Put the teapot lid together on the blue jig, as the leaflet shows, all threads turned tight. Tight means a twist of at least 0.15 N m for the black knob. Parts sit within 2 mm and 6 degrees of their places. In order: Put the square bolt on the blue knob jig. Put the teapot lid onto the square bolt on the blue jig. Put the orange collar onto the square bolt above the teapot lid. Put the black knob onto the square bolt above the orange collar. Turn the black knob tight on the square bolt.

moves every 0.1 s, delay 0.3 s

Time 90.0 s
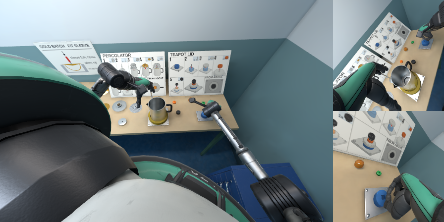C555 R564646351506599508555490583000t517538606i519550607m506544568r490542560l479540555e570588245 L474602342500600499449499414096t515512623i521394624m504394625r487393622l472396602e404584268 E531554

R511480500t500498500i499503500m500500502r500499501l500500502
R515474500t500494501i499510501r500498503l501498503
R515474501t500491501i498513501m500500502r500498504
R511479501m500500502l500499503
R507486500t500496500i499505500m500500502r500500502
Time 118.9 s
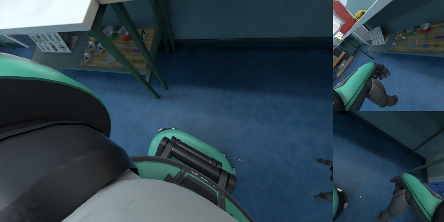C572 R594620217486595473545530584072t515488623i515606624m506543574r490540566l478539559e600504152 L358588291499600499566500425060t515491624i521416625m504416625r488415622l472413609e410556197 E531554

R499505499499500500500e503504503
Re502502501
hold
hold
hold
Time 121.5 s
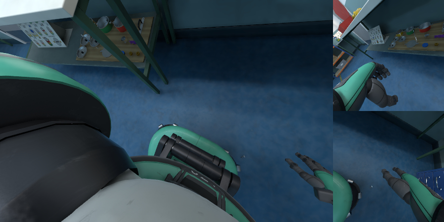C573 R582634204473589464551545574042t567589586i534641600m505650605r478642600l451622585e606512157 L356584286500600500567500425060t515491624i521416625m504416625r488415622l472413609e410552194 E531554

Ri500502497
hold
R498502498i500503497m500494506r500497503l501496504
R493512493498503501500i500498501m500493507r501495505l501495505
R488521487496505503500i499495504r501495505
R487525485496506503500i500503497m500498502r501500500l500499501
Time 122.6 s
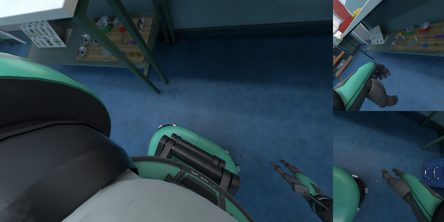C573 R575646197465585461555552565037t568588586i533637604m505643613r479637605l453614593e609520161 L356584286500600500567500425060t515491624i521416625m504416625r488415622l472413609e410552194 E531554

R500500500500500500500
Rt503498501
hold
hold
R494510494499503502500i499496503m500496503r500496503l501497502
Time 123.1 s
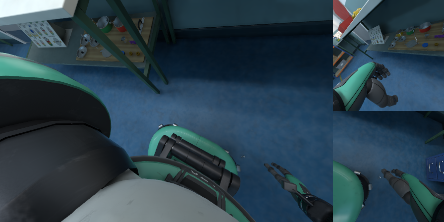C573 R572651194462583460556555562035t569588587i533633607m505642613r479634608l453613593e610526164 L356584286500600500567500425060t515491624i521416625m504416625r488415622l472413609e410552194 E531554

R488521487497505503500i499492506m500493505r501493505l501495504
R486525484496506503500i499492506m500492506r501492506l502494505
R486524485496506503500i500499501m500499501r500499501l500499501
R487521487496506503500t499500500i500499501m500498501r500499501l501500500
R490517490496506503500r500499501
R495510494r500498501l500499500
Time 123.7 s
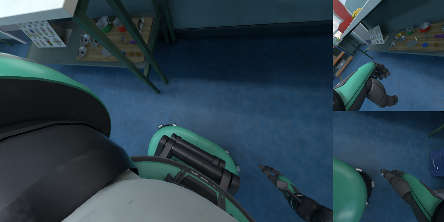C573 R567659188456580460558560555027t569588587i531625613m505635618r480627613l455608598e611535169 L356584286500600500567500425060t515491624i521416625m504416625r488415622l472413609e410552194 E531554

Rt498501499m500498501
R500500500500500500500t497502499m500498502l500499501
Rt496503499m500497502r500499501l500498502
hold
hold
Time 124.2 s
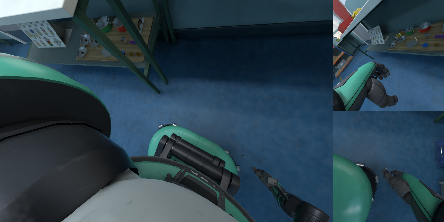C573 R563665185450577459559564549026t568589586i531625613m505634619r480626614l455608597e611539171 L356584286500600500567500425060t515491624i521416625m504416625r488415622l472413609e410552194 E531554

Rm500499501
Rm500499501
hold
Rm500499500
hold
hold
Rm500498501
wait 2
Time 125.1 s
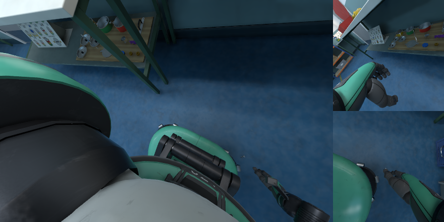C573 R563665185450577459559564549020t564592585i531625613m505628622r480625615l455606599e611539171 L356584286500600500567500425060t515491624i521416625m504416625r488415622l472413609e410552194 E531554

Rm500498501
hold
hold
Rm500498501
hold
hold
Rm500499501
hold
Rm500499500
Rm500499500
hold
Rm500499501
hold
hold
Rm500499500
hold
hold
Rm500499500
hold
Rm500499501
Rm500498501
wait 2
Rm500499500
hold
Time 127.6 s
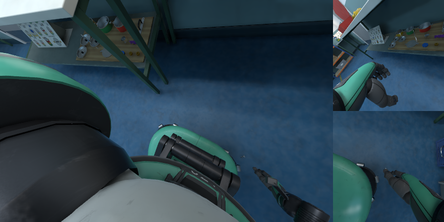C573 R563665185450577459559564549016t564592585i531625613m505620626r480625615l455606599e611539171 L356584286500600500567500425060t515491624i521416625m504416625r488415622l472413609e410552194 E531554

Rm500499500
Rm500498501
hold
Rm500498501
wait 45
Rt509488507i498501499m500501499
Rt512452524i495502497m500508494r502502498l502502499
Rt492415533i492505495m499511488r504504496l506508495
Rt453395517i492504495m499511486r506504493l509513491
Rt445423502m499508487r506504492l511514489
Rt461455489l508510491
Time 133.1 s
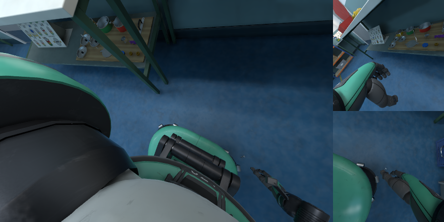C573 R563665185450577459559564549031t572576595i529626612m505618626r480625614l456606599e611539171 L356584286500600500567500425060t515491624i521416625m504416625r488415622l472413609e410552194 E531554

Rt484482490r502502496l505506493
Rt493492494
Rt495497495m500501499
hold
R501500499500496500500
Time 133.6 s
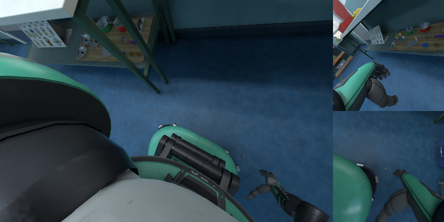C573 R563665185450577459559564549096t520467611i521630607m504630609r488630605l469623586e611539171 L356584286500600500567500425060t515491624i521416625m504416625r488415622l472413609e410552194 E531554

R503501497499491500500e502500505
R504502496499488501500
R505503497500488501500
R505503497500487500500
R505502497499487500500
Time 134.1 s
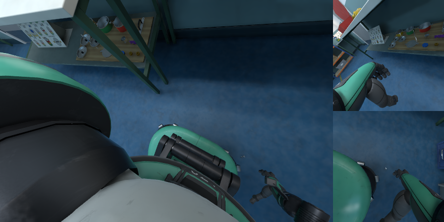C573 R564665184453576456556565552096t515464607i521630607m504631608r488631604l470623586e611540172 L356584286500600500567500425060t515491624i521416625m504416625r488415622l472413609e410552194 E531554

R506502497499486500500
R506503497500486500500
R506503497500486500500
R506503498499485500500
R507503498499484500500
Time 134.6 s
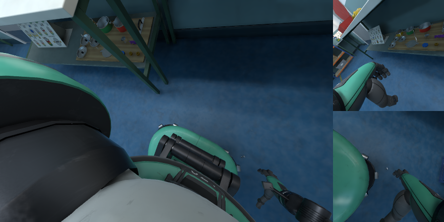C573 R567667182464575445541566563096t515464607i521630607m504631608r488631604l470623586e611540174 L356584286500600500567500425060t515491624i521416625m504416625r488415622l472413609e410552194 E531554

R508503499499484500500
R508503499499484500500
R508503500499484500500
R508503500499484500500e499503501
R508503500499484500500e498503499
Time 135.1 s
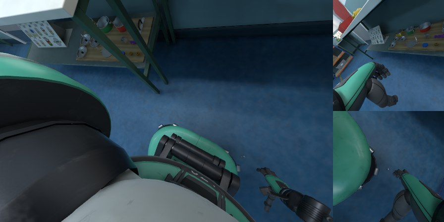C573 R572669180482574436521567571096t515464607i521630607m504631608r488631604l470623586e612541176 L356584286500600500567500425060t515491624i521416625m504416625r488415622l472413609e410552194 E531554

R508503500499483500500
R508503502500483500500
R508504503500483500500
R508504502499482500500
R508503503499482499500
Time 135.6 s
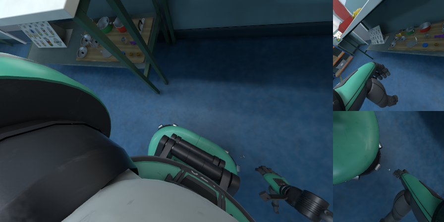C573 R577671180502573432498568573096t515464607i521630607m504631608r488631604l470623586e612544177 L356585286500600500566500425060t515491624i521416625m504416625r488415622l472413609e410553194 E531554

R508503504499482499500e499505503
R508504504499482500500e499505502
R508504505499483500500
R507503506500483499500
R506503506500482499500
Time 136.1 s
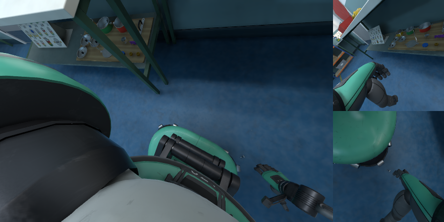C573 R583673182527572436472570566096t515464607i521630607m504631608r488631604l470623586e611546180 L356585286500600500567500425060t515491624i521416625m504416625r488415622l472413609e410553194 E531554

R506503506499482499500e499505503
R506504507499482499500e498506502
R505504507499482499500e499505505
R505503508500482499500
R505503508500482499500
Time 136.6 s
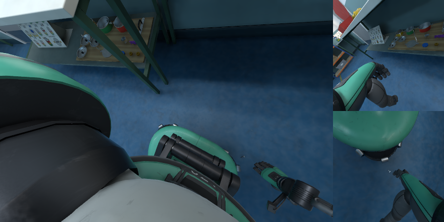C573 R587675186548571448452571552096t515464607i521630607m504631608r488631604l470623586e611549183 L356584286500600500567500425060t515491624i521416625m504416625r488415622l472413609e410552194 E531554

R504504508500483499500
R504504508499483499500e498505502
R503503508499483499500
R502503508500483499500
R502503508500483499500
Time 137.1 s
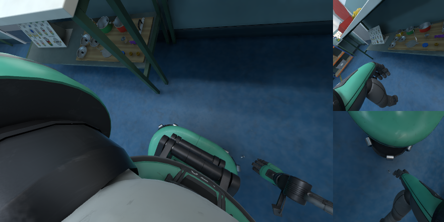C573 R591677191564569466439572533096t515464607i521630607m504631608r488631604l470623586e610551186 L356584286500600500567500425060t515491624i521416625m504416625r488415622l472413609e410552194 E531554

R502503508500483499500
R501503509500483500500
R500503508500484500500e497504499
R500503508500484499500e497505498
R500503507500485499500
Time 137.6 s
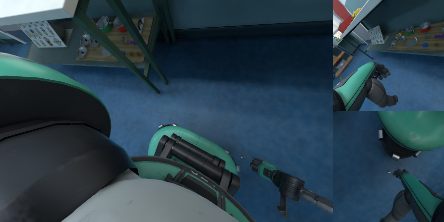C573 R592679195572568486433573513096t515464607i521630607m504631608r488631604l470623586e610553187 L356584286500600500567500425060t515491624i521416625m504416625r488415622l472413609e410552194 E531554

R499503508500485499500
R499503508501485499500
R499503507501486499500
R499503506500486499500
R498503507500486499500e498503498
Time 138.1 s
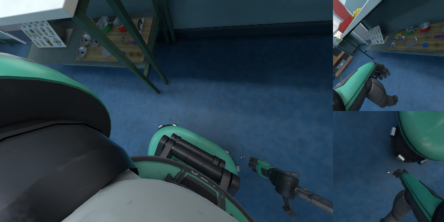C573 R592681201574567508433574493096t515464607i521630607m504631608r488631604l470623586e608556188 L356584286500600500567500425060t515491624i521416625m504416625r488415622l472413609e410552194 E531554

R497502506500487500500
R498502505500488500500
R498502506501488499500
R497503505501488499500
R498508502500492500500
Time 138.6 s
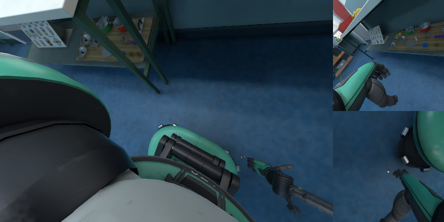C573 R591682205570566527438575476096t515464607i521630607m504631608r488631604l470623586e607558189 L356584286500600500567500425060t515491624i521416625m504416625r488415622l472413609e410552194 E531554

R499516501
R500521501
R499523500
R499524500
R499525499
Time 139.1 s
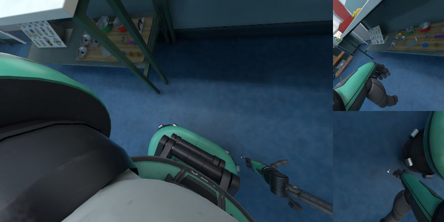C573 R590687208565565539444576467096t515464606i521630607m504631608r488631604l470623586e606561191 L356584286500600500567500425060t515491624i521416625m504416625r488415622l472413609e410552194 E531554

R500523500
R500520500
R500513500
hold
hold
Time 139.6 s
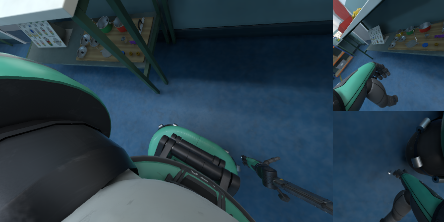C573 R590700208565565538444576467096t515464606i521630607m504631608r488631604l470623586e598571194 L356584286500600500567500425060t515491624i521416625m504416625r488415622l472413609e410552194 E531554

R501505500
R501512499
R501515499501501499500
R501516499
R501516499
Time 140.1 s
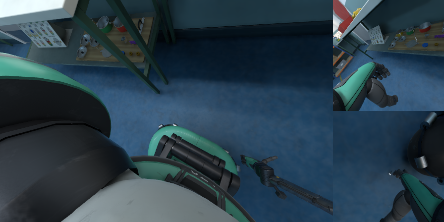C573 R590704208565565538444576467096t515464606i521630607m504631608r488631604l470623586e595574195 L356584286500600500567500425060t515491624i521416625m504416625r488415622l472413609e410552194 E531554

R502516500
R502516499500501499500
R501513499
R500507499
R500502500
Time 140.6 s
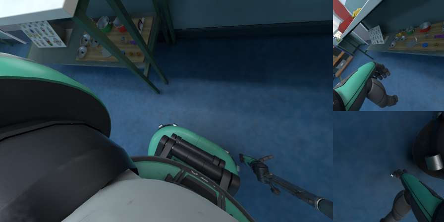C573 R591713207566564539444577468096t515464606i521630607m504631608r488631604l470623586e586581196 L356584286500600500567500425060t515491624i521416625m504416625r488415622l472413609e410552194 E531554

hold
hold
hold
R500501500
R499503500
R499504501
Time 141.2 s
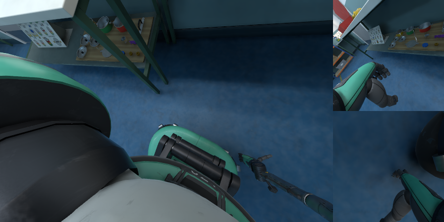C573 R591717207567564538445577468096t515464606i521630607m504631608r488631604l470623586e581584197 L356584286500600500567500425060t515491624i521416625m504416625r488415622l472413609e410552194 E531554

R499504502501500499500
R499504501
R498504500
R499503501
R499503501500500499500
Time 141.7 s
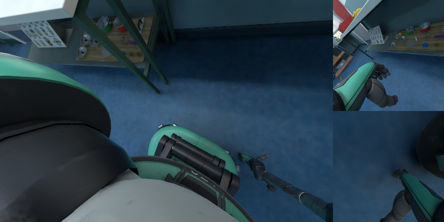C573 R591719208568563538445578469096t515464606i521630607m504631608r488631604l470623586e577586197 L356584286500600500567500425060t515491624i521416625m504416625r488415622l472413609e410552194 E531554

hold
hold
hold
hold
hold
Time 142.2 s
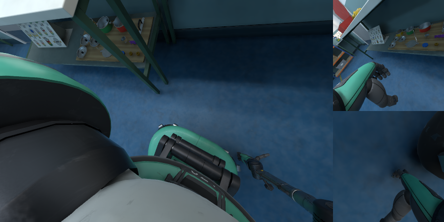C573 R591720208568562538446578469096t515464606i521630607m504631608r488631604l470623586e574587197 L356584286500600500567500425060t515491624i521416625m504416625r488415622l472413609e410552194 E531554

R501501500
hold
R499501500
R499502500
hold
R500501500
R500501500
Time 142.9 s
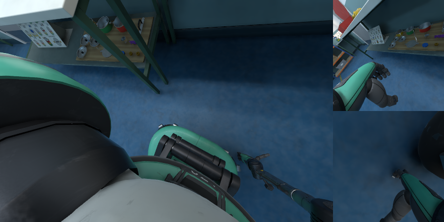C573 R591721208568562538446578469096t515464606i521630607m504631608r488631604l470623586e573588197 L356584286500600500567500425060t515491624i521416625m504416625r488415622l472413609e410552194 E531554

R500502500
hold
R500501500
R500501500
R500502500
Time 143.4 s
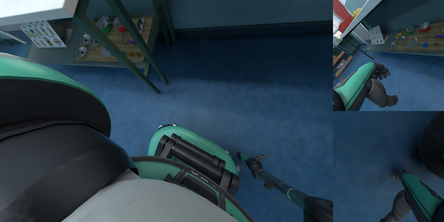C573 R591722208568562538446578469096t515464606i521630607m504631608r488631604l470623586e570589198 L356584286500600500567500425060t515491624i521416625m504416625r488415622l472413609e410552194 E531554

hold
R500499500
hold
hold
hold
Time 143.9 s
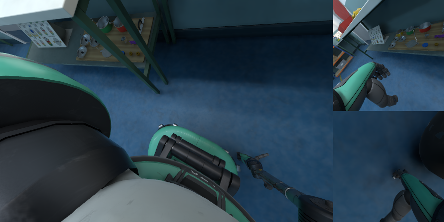C573 R591722208568563538446578469096t515464606i521629607m504630608r488631604l470623586e568589198 L356584286500600500567500425060t515491624i521416625m504416625r488415622l472413609e410552194 E531554

R500500500
hold
hold
hold
R500500501
R501500501
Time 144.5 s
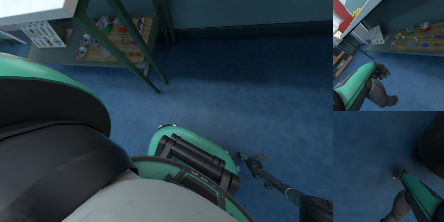C573 R591722208568562538446578469096t515464606i521630607m504630608r488631604l470623586e569589198 L356584286500600500567500425060t515491624i521416625m504416625r488415622l472413609e410552194 E531554

R501500502
hold
Rm499500501
R501501501
Ri499500500
R500499500500500500500
R500499501501500499500
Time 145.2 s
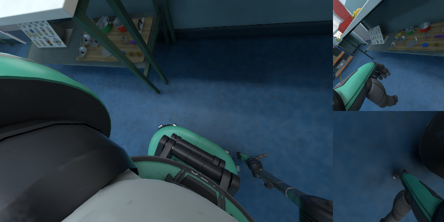C573 R591723208568563538445578469096t515464606i521630607m504630608r488631604l470623586e569589198 L356584286500600500567500425060t515491624i521416625m504416625r488415622l472413609e410552194 E531554

hold
hold
Rm499501500
hold
R501500501
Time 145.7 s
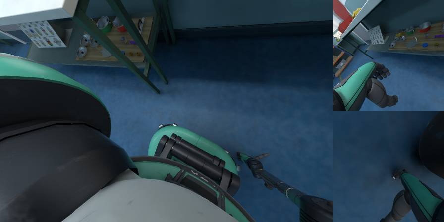C573 R591723208567563538445578469096t515464606i521630607m504630608r488631604l470623586e569589198 L356584286500600500567500425060t515491624i521416625m504416625r488415622l472413609e410552194 E531554

Rm499502500
hold
hold
Ri500501499m500502499
R501501502
hold
R500500500500500500500
R500500501501500499500m500503500
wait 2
